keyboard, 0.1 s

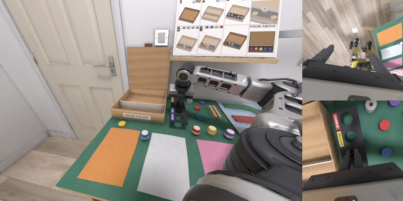R 151 295 484, 7 92 38, 98 1 -18, 11. L -367 -10 -32, 0 100 0, 74 0 67, 110. Base. Head -42 30. Camera 369, 0 50 87, 100 0 0

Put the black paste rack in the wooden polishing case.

R> a3 r12 s1 q1 x11
